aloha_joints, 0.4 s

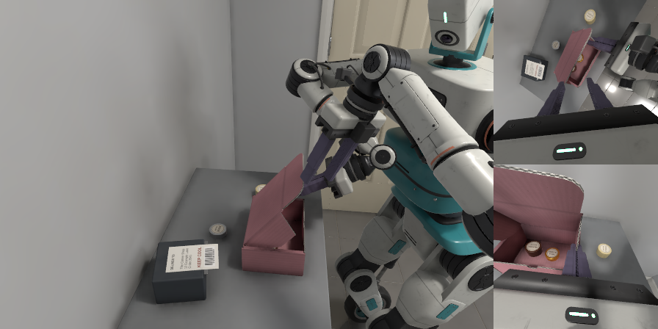R joints 95 -6 -117 118 -134 114 145, 431 -32 99, 82 -27 -50, -32 -95 0, 2. L joints 92 42 -61 121 -89 101 6, 420 121 254, 30 -18 -94, -92 -32 -23, 56. Torso joints 325. Base. Camera 683 709 661, -15 -84 -52, -98 19 -1
[1.599, 0.725, -1.069, 2.112, -1.554, 1.769, 0.101, 0.44, 1.650, -0.106, -2.049, 2.058, -2.335, 1.984, 2.529, 0.02, 0.325, 0.000, 0.000, 0.000]

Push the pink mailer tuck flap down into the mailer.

[1.792, 0.491, -1.297, 1.779, -1.486, 1.737, -0.419, 0.44, 1.648, -0.106, -2.055, 2.054, -2.339, 1.979, 2.529, 0.00, 0.327, 0.000, 0.000, 0.000]
